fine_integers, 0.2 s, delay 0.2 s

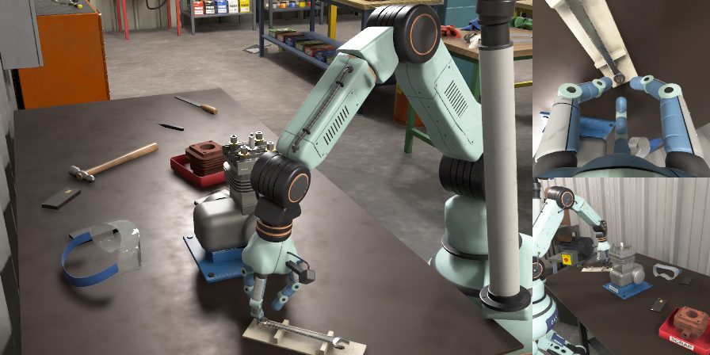R 291 411 63, 12 0 -99, 85 52 10, 31, tips 0 -24 147, 20 12 147, -20 12 147. Base. Camera -22 1242 711, 32 -86 -41, -94 -34 0
29117,41052,6280,14830,26435,879,3059,0,-2354,14658,2042,1152,14651,-1977,1155,14682,0,0,0

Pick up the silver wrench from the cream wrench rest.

29159,41036,5343,11599,27761,655,3070,0,-2397,14698,1995,1184,14661,-2003,1181,14694,22,-2,-7
